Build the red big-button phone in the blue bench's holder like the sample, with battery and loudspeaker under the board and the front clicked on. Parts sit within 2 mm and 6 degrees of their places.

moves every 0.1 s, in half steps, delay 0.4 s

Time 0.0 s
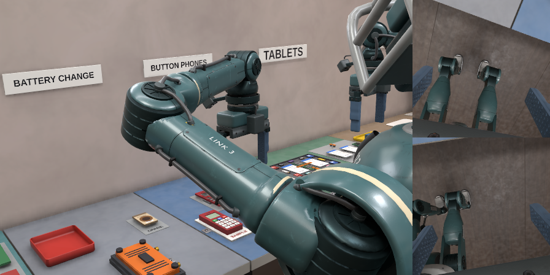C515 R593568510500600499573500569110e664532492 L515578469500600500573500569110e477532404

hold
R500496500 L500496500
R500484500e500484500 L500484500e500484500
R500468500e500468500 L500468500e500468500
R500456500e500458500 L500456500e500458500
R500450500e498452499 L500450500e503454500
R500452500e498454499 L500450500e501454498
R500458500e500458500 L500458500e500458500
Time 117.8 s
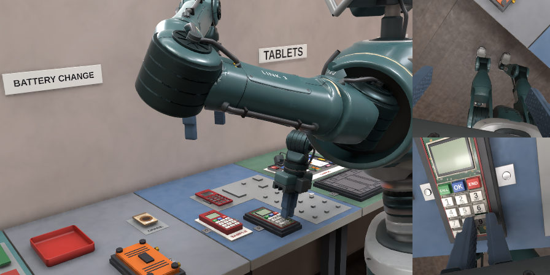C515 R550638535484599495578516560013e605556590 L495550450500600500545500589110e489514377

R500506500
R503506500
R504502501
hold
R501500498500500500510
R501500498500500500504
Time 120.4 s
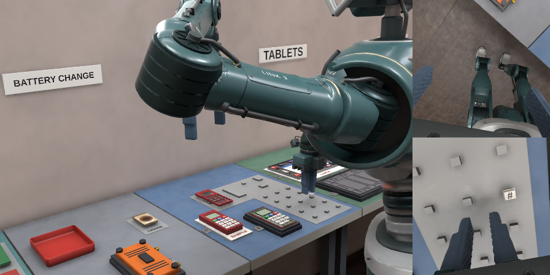C515 R576637579498600498579503561021e639539585 L495550450500600500545500590110e489514377

hold
R501502498
hold
R500500500
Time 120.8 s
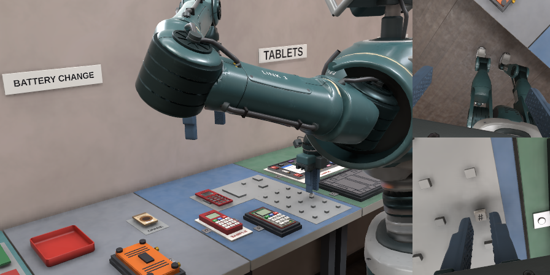C515 R579640584500600498579501561021e638539585 L495550450500600500545500590110e489514377

hold
hold
R500506500
R500514500
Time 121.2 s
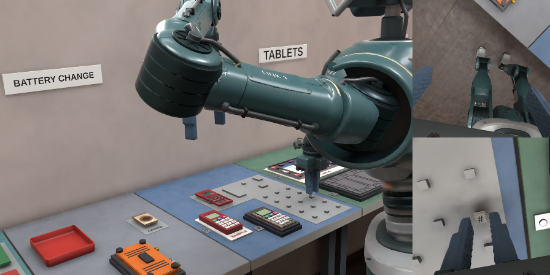C515 R579640584500600499579501561021e638539585 L495550450500600500545500589110e489514377

R500512500
hold
hold
R500500500500500500489
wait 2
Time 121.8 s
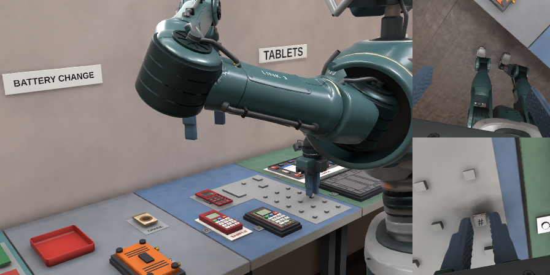C515 R579642584500600499579501561021e637540586 L495550450500600500545500589110e489514377

hold
R498498499
R498484499
R498472496
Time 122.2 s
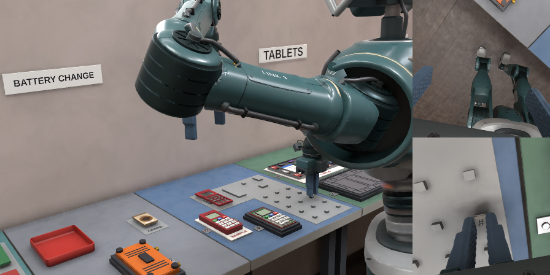C515 R579642584500600499579501561013e637540586 L495550450500600500545500589110e489514377

R486470470500500503500
R470476442499500507500
R458486422498500509500
R454496411498500509500
R454500408498500509500
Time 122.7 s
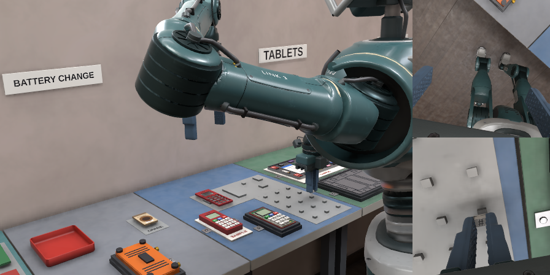C515 R578638582499600499579501561013e639539585 L495550450500600500545500589110e489514377

R451500408498500509500e441526519
R451500408498500509500e426528517
R452500411498502509500
R458500416496502507500
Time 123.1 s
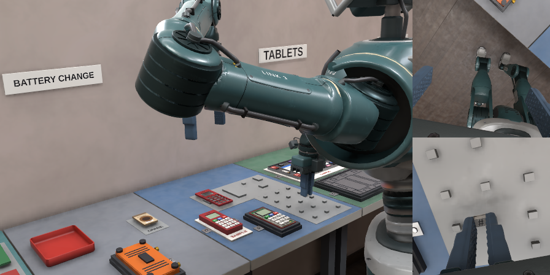C515 R568636563493600497579507561013e632543587 L495550450500600500545500590110e489514377

R463500425498500506500
R469502441498500506500
R476504454499500504500
R484508472500500503500
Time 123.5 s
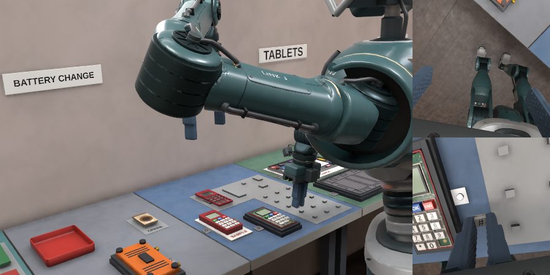C515 R558636543487599495579513560013e616550591 L495550450500600500545500589110e489514377

R493510484
R496508492499500502500
R498504499
hold
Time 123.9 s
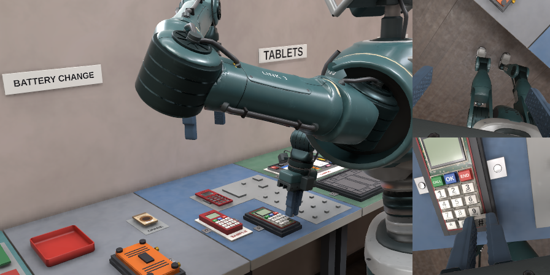C515 R553636533484599495578516560013e607555590 L495550450500600500545500589110e489514377

hold
hold
R500504500
R502506501
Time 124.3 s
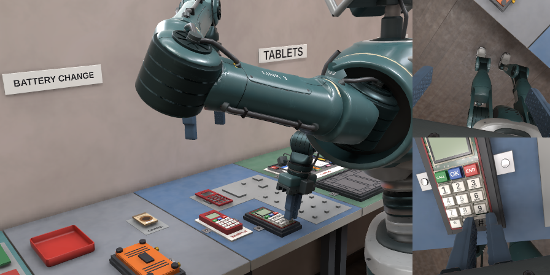C515 R552638532484598494578516560013e605557590 L495550450500600500545500589110e489514377

R504506501
R506504499
hold
R503500500500500500504
hold
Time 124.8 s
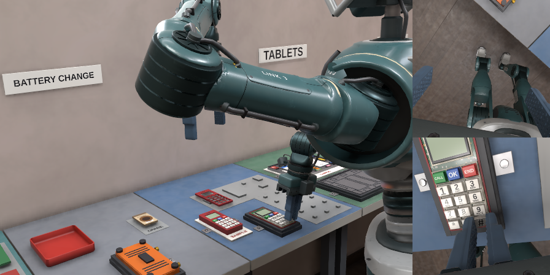C515 R552639532484598494578516560013e605557590 L495550450500600500545500589110e489514377

hold
hold
hold
R497494500
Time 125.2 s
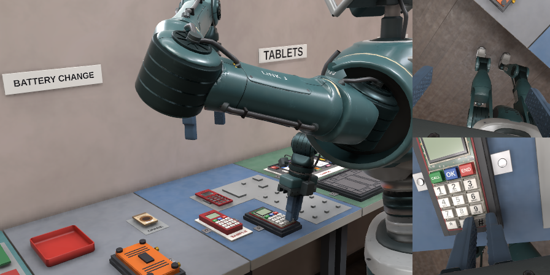C515 R553639532483598495578517560017e605557590 L495550450500600500545500590110e489514377

R496488502
R488486511
R474490525500500497540
R455496546501500496540
R438498563502500494540
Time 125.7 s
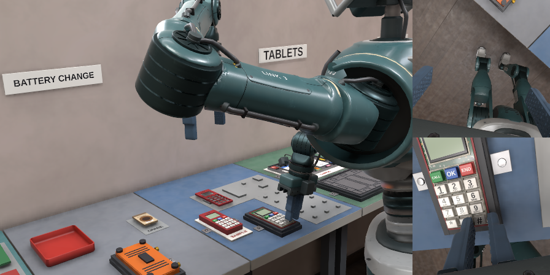C515 R553638532483598494578517560017e605557590 L495550450500600500545500590110e489514377

R427498572501500493540
R423498574501500493537e460484501
R425498576502500494500
R425498576502500494500
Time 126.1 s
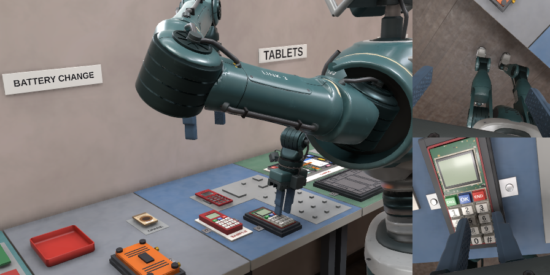C515 R543637541486599495578514560036e603554590 L495550450500600500545500590110e489514377

R425500576501500493500
R425498576502500494500
R424498577502500494500
R425498576502500494500
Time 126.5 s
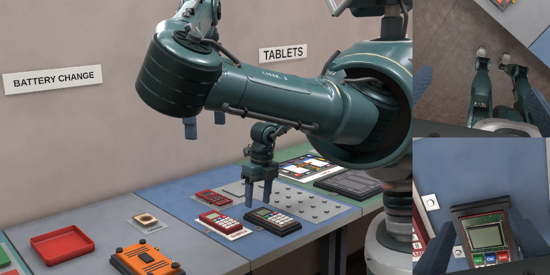C515 R527637558491600496579509561072e593552590 L495550450500600500545500590110e489515377

R432500571502500494500
R437502564501500496500
R451510550501500496500
R466520535503500497500
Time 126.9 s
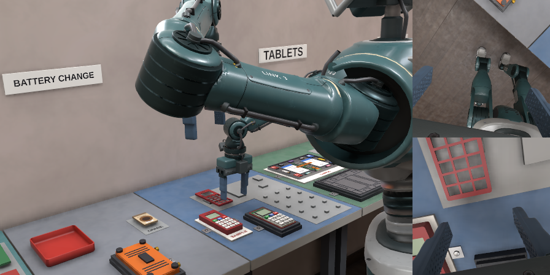C515 R510637575497600497579504561073e580553586 L495550450500600500545500590110e489514377

R485524519
R496522507
R500514503
hold
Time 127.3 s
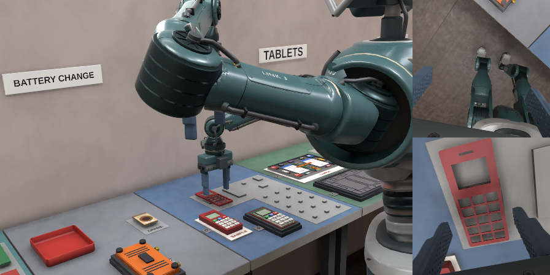C515 R499639586500600498579501561073e568556580 L495550450500600500545500589110e489514377

hold
hold
hold
R500508500
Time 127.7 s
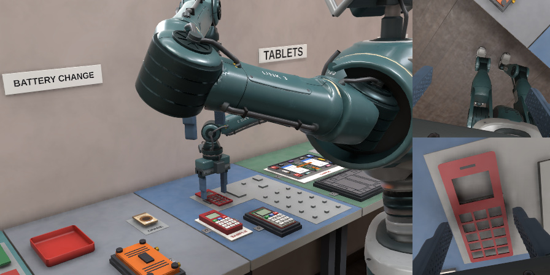C515 R498642587500600498579501561073e567558578 L495550450500600500545500589110e489514377

R500516500503500500500
R500514500
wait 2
R500500500500500500483
hold
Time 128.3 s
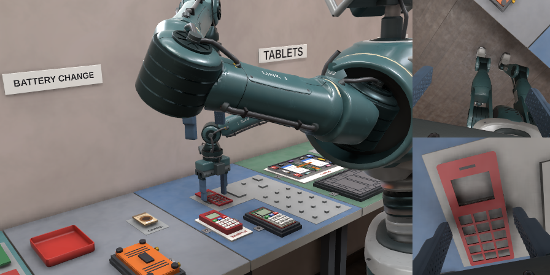C515 R498644587500600500579500561073e566559578 L495550450500600500545500590110e489515377

hold
hold
R500496500
R500482500500500500496
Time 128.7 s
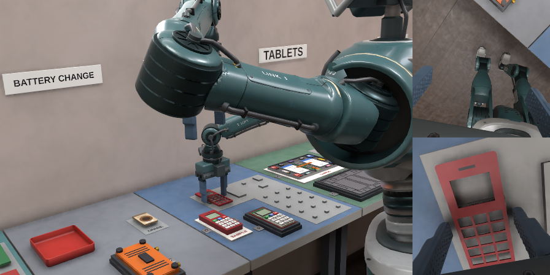C515 R498644587500600500579500561063e566559578 L495550450500600500545500590110e489515377

R505468497
R524466473
R548472448
R564484431
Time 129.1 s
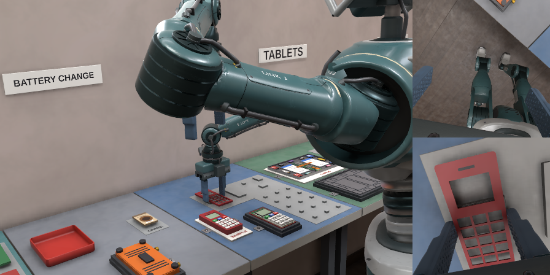C515 R498644587500600500579500561059e567558578 L495550450500600500545500590110e489515377

R572496422e554482526
R575502419
R573502418
R575504419
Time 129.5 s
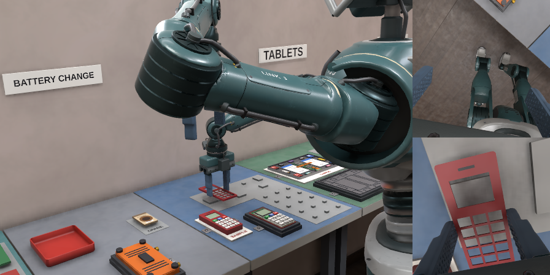C515 R505637579500600500579500561059e577553585 L495550450500600500545500589110e489515377

R573502420
R568502424
R563502430
R550504443
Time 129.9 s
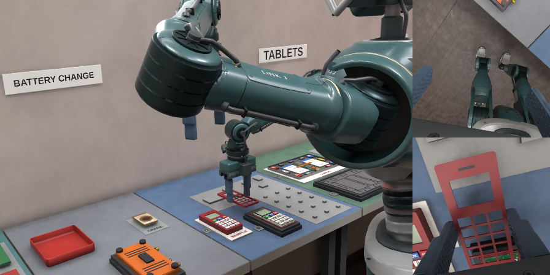C515 R521637561500600499579500561059e586552588 L495550450500600500545500589110e489514377

R538506456
R526510472
R513510485
R506508492
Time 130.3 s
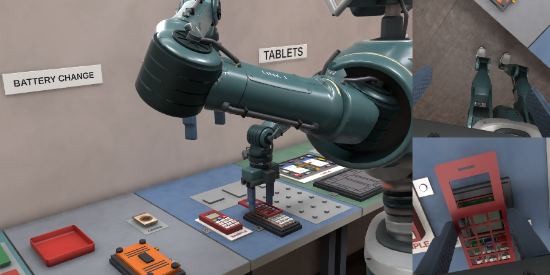C515 R536637545500600499579501561059e590553589 L495550450500600500545500590110e489514377

hold
R500502500
hold
hold
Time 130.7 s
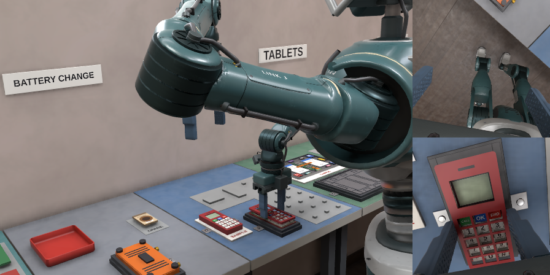C515 R541639540501600499579500561059e591555588 L495550450500600500545500590110e489514377

hold
R499502502
R499506502
R499508502
R500506500500500500510
R500502500500500500506
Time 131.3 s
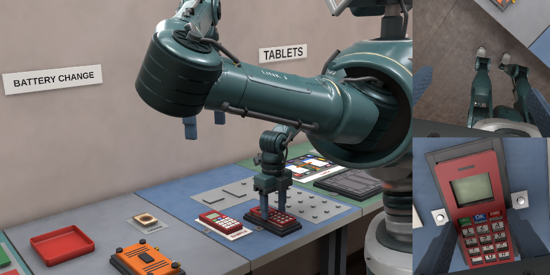C515 R541639540501600499579500561059e591555588 L495550450500600500545500589110e489514377

hold
hold
hold
R500494500
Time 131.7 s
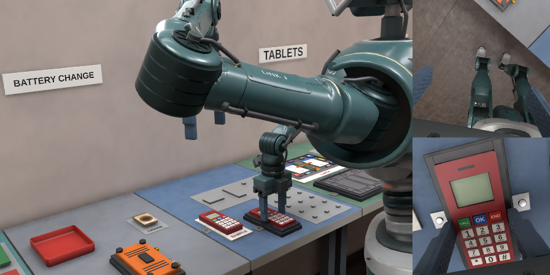C515 R541640540501600499579500561065e590556588 L495550450500600500545500589110e489514377

R500488500
R497490503
R496496507
hold
hold
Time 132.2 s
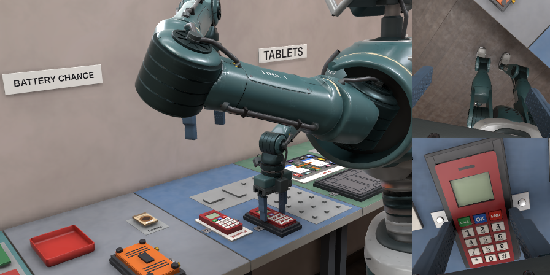C515 R541639540500600499579500561065e591555588 L495550450500600500545500589110e489514377

hold
R498500499500500500488
hold
R500500500
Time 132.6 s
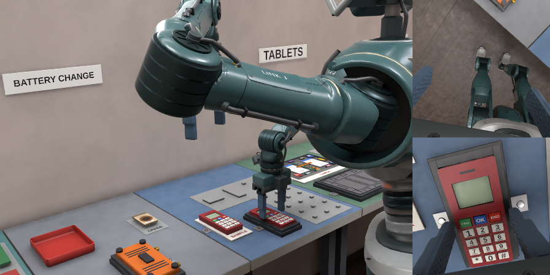C515 R540639541500600499579500561065e591555589 L495550450500600500545500589110e489514377

hold
hold
hold
R500506500
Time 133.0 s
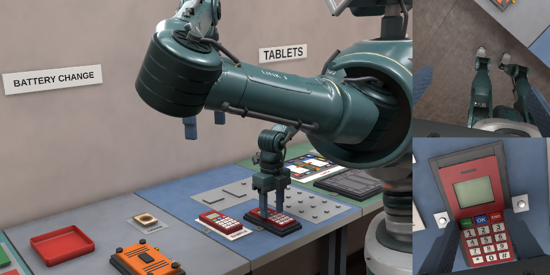C515 R540639541500600499579500561053e591555589 L495550450500600500545500589110e489514377

R500512500
R500514500
R500518500e493500499
R500522500
R500524500
R500528500
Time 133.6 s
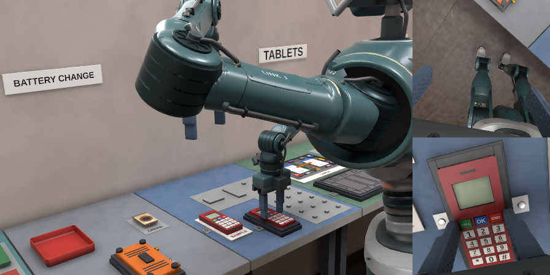C515 R540639541500600499579501561053e591555588 L495550450500600500545500589110e489514377

hold
R500530500
hold
hold
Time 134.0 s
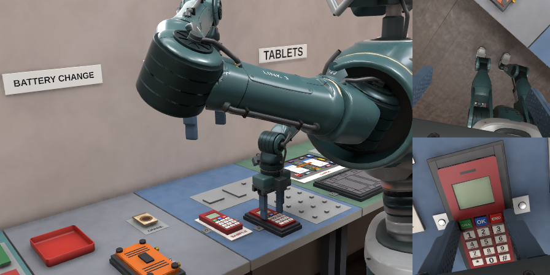C515 R540640541500600499579500561053e590555588 L496550450500600500545500589110e489514377

R502514501
R502502501
R503500500
R500498500500500500514
hold
R500500500
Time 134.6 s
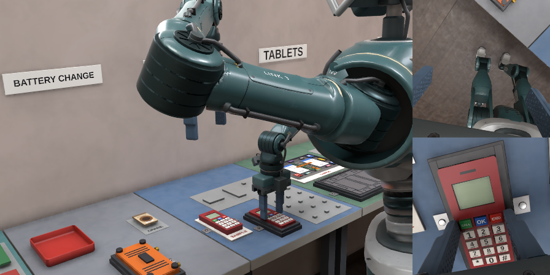C515 R540639541500600499579500561053e590555589 L495550450500600500545500590110e489515377

R500500500
hold
R500504500
R500510500
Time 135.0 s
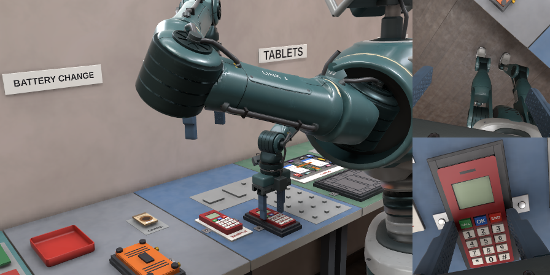C515 R540639541501600499579500561067e590555589 L495550450500600500545500590110e489514377

hold
hold
R500502500500500500489
hold
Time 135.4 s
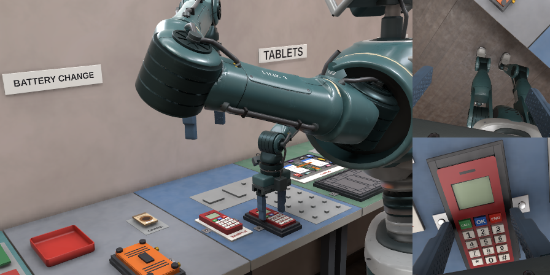C515 R540640541501600499579500561067e590555588 L495550450500600500545500589110e489514377

R500500500
hold
hold
R500498500500500500496
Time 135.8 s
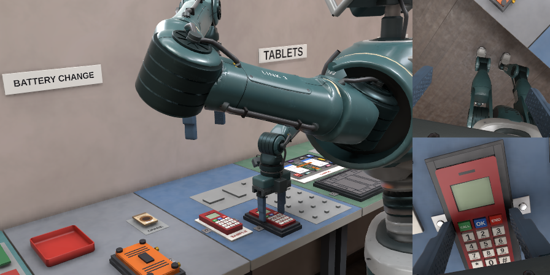C515 R540641541501600499579500561059e590555588 L495550450500600500545500589110e489514377

R500496500
R500494500
hold
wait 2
R500502500
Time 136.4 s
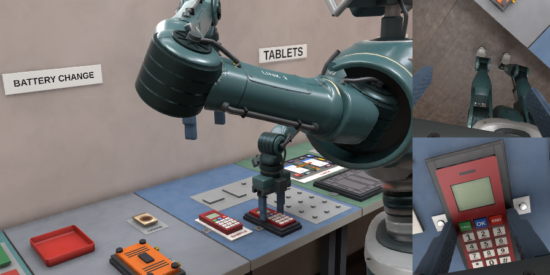C515 R540640541501600499579500561059e590555588 L495550450500600500545500590110e489514377

R500506500
hold
R500502500500500500510
R500500500500500500508
hold
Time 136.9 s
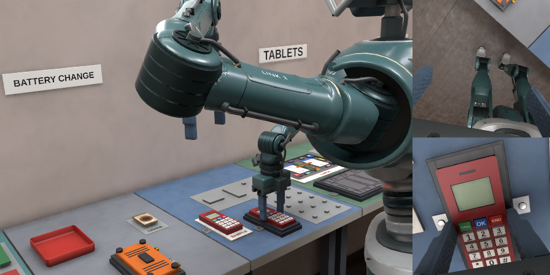C515 R540640541501600499579500561059e590555588 L495550450500600500545500590110e489514377

hold
R500498500
R500488500
R500476500500500500514
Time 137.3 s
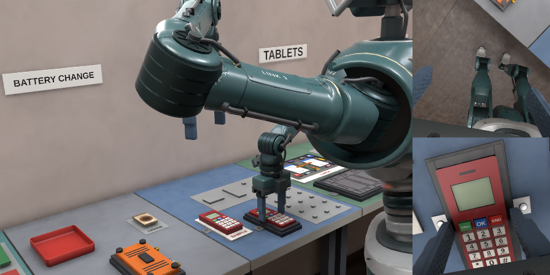C515 R540641541501600499579500561067e590555588 L495550450500600500545500589110e489514377

R502468501
R503460505
R510440513
R518422525
R528424538
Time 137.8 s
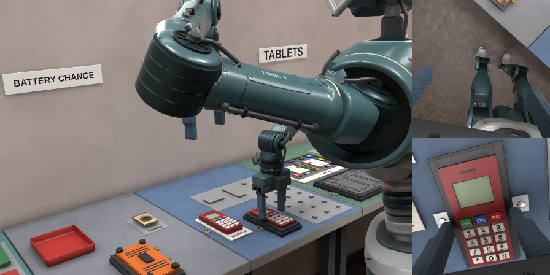C515 R540637540501600499579500561075e591553589 L495550450500600500545500589110e489514377

R535438549
R532456549
R527472543
R520484529
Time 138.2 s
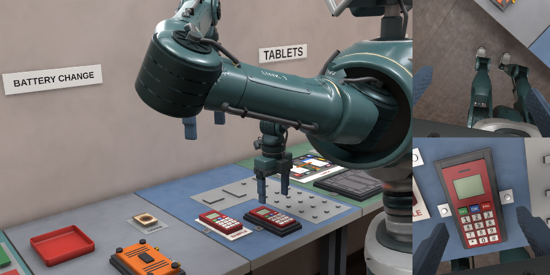C515 R543623545500600499579501561081e600546592 L495550450500600500545500589110e489514377

R512490517
R505496509
hold
hold
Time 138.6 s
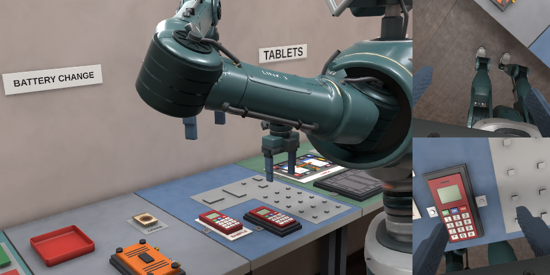C515 R549614555500600499579501561081e613542592 L495550450500600500545500589110e489514377

hold
hold
hold
hold
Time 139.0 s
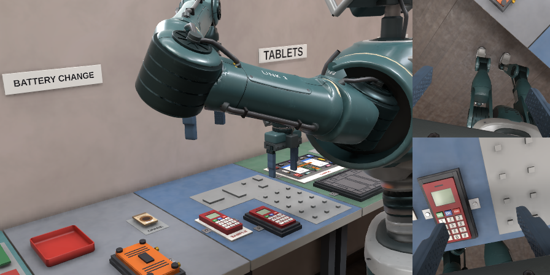C515 R550613556500600499579501561081e614541592 L495550450500600500545500590110e489514377

hold
hold
hold
hold
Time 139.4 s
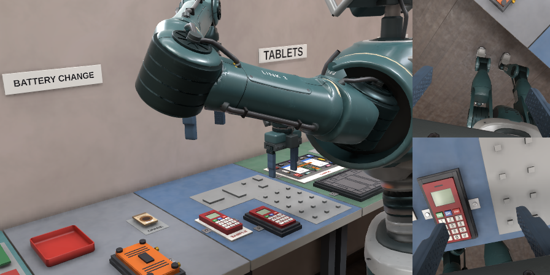C515 R550613556500600499579500561081e614541592 L495550450500600500545500589110e489514377

hold
hold
hold
hold
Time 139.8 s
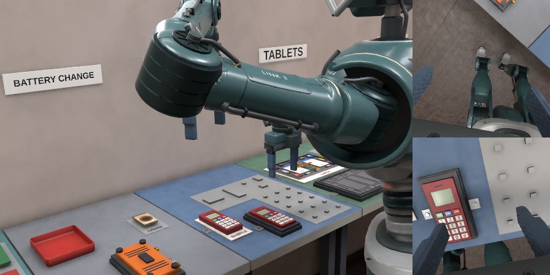C515 R550613556500600499579500561081e614541592 L495550450500600500545500589110e489514377

done
